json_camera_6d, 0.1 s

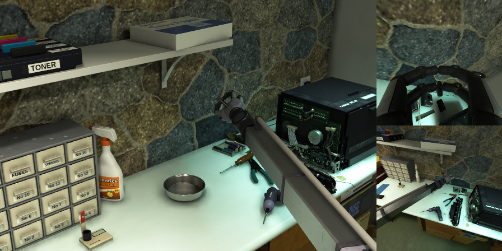R 143 -93 1812, -21 -35 91, 65 -75 -14, 0, tips 18 -8 130, 18 5 130, -18 12 130, -18 -12 131. Camera 860, 1 -93 -38
{"arm": {"position": [0.143, -0.093, 1.812], "rotation": [-0.732, -0.564, -0.383, 0.649, -0.748, -0.139], "gripper": 0.000, "thumb": [0.018, -0.008, 0.130], "index": [0.018, 0.005, 0.130], "middle": [-0.018, 0.012, 0.130], "ring": [-0.018, -0.012, 0.131]}}

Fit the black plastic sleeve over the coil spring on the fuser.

{"arm": {"position": [0.155, -0.103, 1.812], "rotation": [-0.697, -0.609, -0.378, 0.702, -0.688, -0.185], "gripper": 0.000, "thumb": [0.018, -0.007, 0.129], "index": [0.018, 0.002, 0.128], "middle": [-0.018, 0.010, 0.129], "ring": [-0.018, -0.009, 0.129]}}
